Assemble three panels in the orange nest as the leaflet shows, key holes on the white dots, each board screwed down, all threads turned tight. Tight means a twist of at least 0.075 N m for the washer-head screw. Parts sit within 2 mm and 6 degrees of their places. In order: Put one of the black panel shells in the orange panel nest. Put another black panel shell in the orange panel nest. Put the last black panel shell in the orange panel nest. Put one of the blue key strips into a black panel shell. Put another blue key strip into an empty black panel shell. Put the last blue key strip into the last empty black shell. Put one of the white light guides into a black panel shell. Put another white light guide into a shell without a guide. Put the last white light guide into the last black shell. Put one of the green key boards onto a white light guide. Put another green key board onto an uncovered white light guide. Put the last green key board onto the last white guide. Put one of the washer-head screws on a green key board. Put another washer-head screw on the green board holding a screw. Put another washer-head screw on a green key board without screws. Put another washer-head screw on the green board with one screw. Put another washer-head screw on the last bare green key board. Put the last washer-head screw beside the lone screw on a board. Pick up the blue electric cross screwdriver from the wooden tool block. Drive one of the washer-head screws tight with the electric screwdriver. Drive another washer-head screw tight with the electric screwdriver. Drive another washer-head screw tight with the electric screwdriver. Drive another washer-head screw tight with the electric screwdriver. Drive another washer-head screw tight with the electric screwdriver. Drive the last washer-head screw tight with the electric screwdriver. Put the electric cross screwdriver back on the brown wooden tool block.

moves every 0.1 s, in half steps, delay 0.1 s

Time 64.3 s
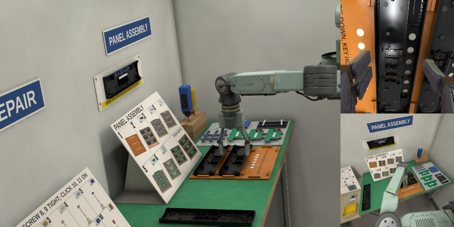C516 R533668676499600500402499518078e598598613

R472496417498464499500
R473498415498462499500
R472498417500462500500
R472498417500464500500
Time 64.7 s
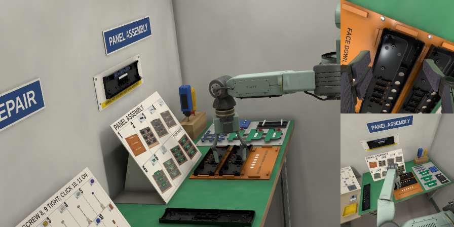C516 R527667658500600500400500490078e604599611

R471498414499464502500
R471498414499462502500
R471498414498462499500
R470496416498462499500
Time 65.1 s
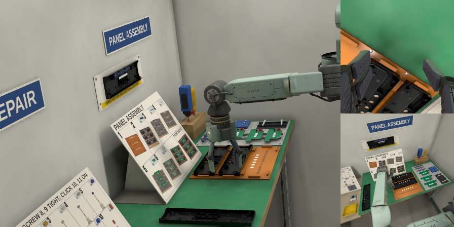C516 R521666640501600500407501463078e606599610

R470496416499462502500
R470498416499462502500
R472498417497464501500
R472498417497464501500
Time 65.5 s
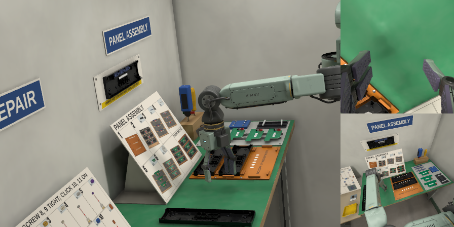C516 R515666621500600500421500439078e604600610

R472496417500462500500
R470496416500462500500
R470498416497464501500
R470498416497464501500
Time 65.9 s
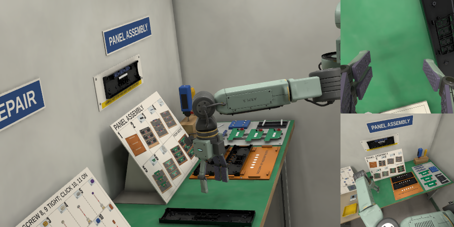C516 R509665603501600501441501419078e598603612

R472498417497462501500
R473498424497466501500
R476498435497472501500
R483500454499478502500
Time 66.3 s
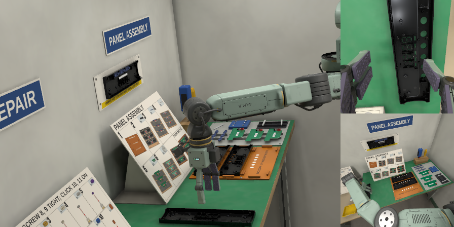C516 R503664587501600500463501407078e588606617

R489500472499488502500
R495498488
R499500497498500499500
hold
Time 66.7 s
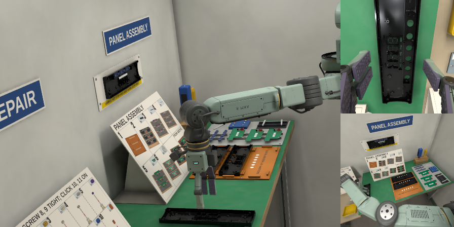C516 R502665583500600500468500405078e585607618

hold
R497512501500500500514
R499526502
R499536502
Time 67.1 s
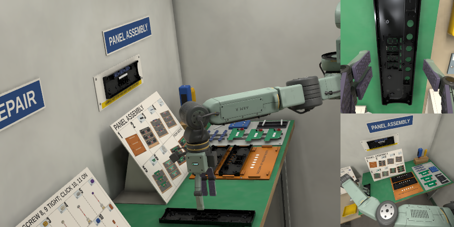C516 R502667583501600500468500405082e585609618

R501534498
R500530500
R500528500
R500526500
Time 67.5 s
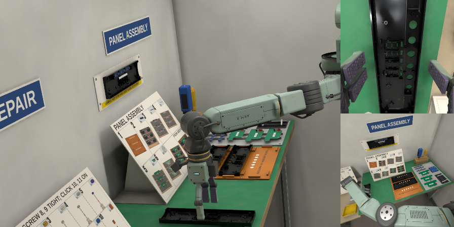C516 R502674583500600500468500405092e585612617

R500522500
R500514500
hold
hold
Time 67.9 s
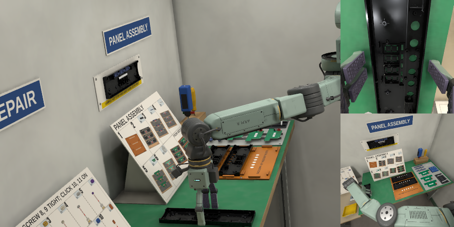C516 R502677583501600500468500405092e585613617

hold
R500498500500500500477
hold
R500500500
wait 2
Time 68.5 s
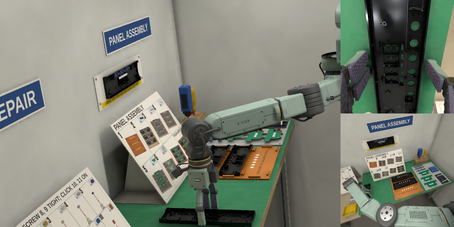C516 R502677583501600500468500405076e585613617

hold
hold
R500500500500500500494
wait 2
R500490500
R500470500
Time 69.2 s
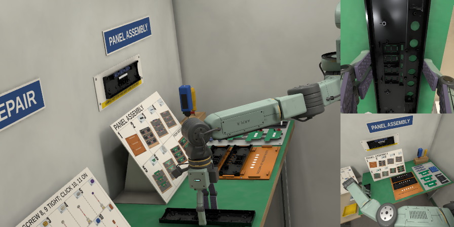C516 R502677583501600500468500405073e585613617

R510454512499506502500
R530456535500518500500
R549470555500528500500
R558486569501534498500
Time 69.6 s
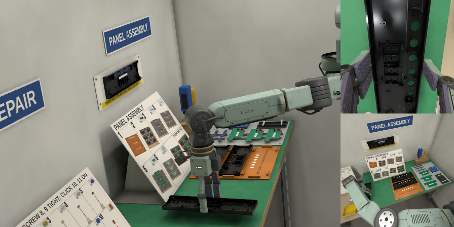C516 R507668590500600499457499410073e595606613

R564496574503538499500
R563500576503538499500
R562500573503538499500
R561500575503538499500
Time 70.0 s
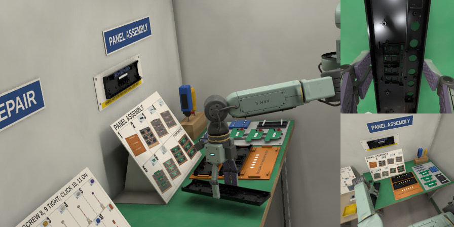C516 R521668606499600499434499425073e611601607

R559500576501538498500
R556500577501538498500
R554502580501540498500
R551504578503538499500
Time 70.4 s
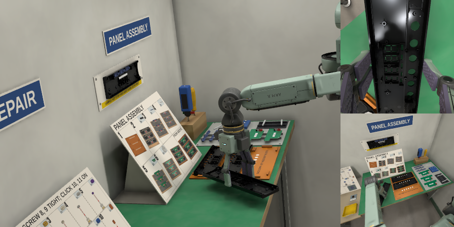C516 R533668622499600499416499446073e622599606

R545502580503538499500
R544502582501538498500
R542502583501538498500
R539504584501540498500
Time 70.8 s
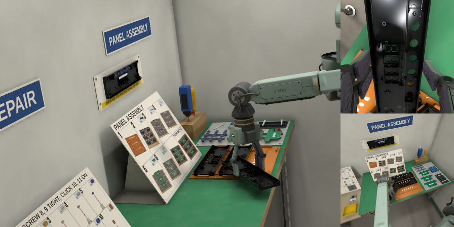C516 R542669639500600499404499472073e626598606

R536504585503540499500
R534506586503538499500
R530506584501538498500
R529504586501538498500
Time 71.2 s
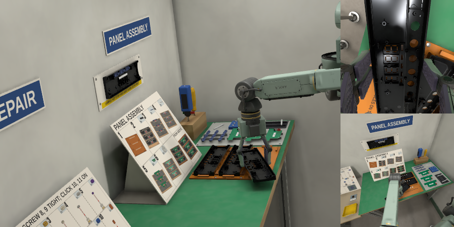C516 R550670658500600499400500501073e623598606

R530504584500536500500
R528504579502534501500
R524504565503530499500
R516502548501522498500
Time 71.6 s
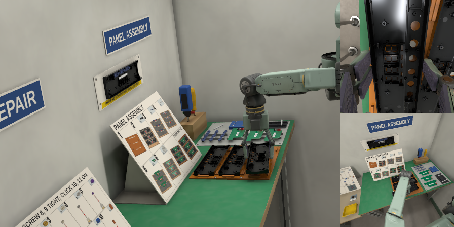C516 R556671674500600500403500526073e615597608

R510502529500512500500
hold
hold
hold
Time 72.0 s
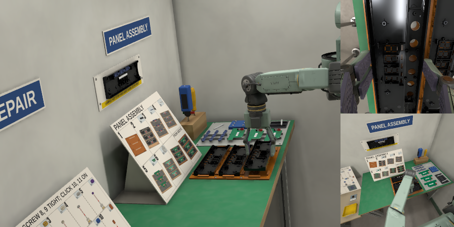C516 R557671678500600500405500531073e613597608

hold
R500500500500502500500
hold
hold
R500510500
